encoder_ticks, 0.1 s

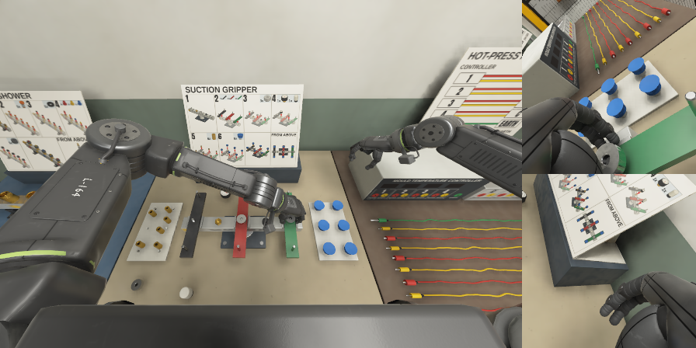R joints 75 77 -80 103 96 -50 -18, 509 -329 221, -1 1 -100, 77 64 0, 40, tips 13 13 105, 20 65 106, 5 65 105, -9 34 55, -18 33 50. L joints 86 16 -114 113 55 -36 35, 353 -95 116, -1 2 -100, -18 98 3, 30, tips 14 -19 104, 20 -62 106, 5 -62 105, -8 -33 51, -18 -33 46. Torso joints 805. Base. Head 0 52. Camera 129 -3 648, 61 0 -79, 0 -100 0
2899,2919,1132,3219,3145,1479,1843,40,13,13,105,20,65,106,5,65,105,-9,34,55,-18,33,50,3021,2230,747,3336,2670,1633,2442,30,14,-19,104,20,-62,106,5,-62,105,-8,-33,51,-18,-33,46,805,0,0,2048,2047,2641

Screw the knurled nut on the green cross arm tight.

2897,2919,1132,3218,3146,1481,1839,40,13,13,105,20,66,105,5,65,105,-9,34,55,-17,33,50,2878,2221,853,3402,2396,1291,2860,24,13,-25,103,19,-58,105,5,-60,105,-8,-33,55,-18,-32,50,806,0,0,2048,2048,2639
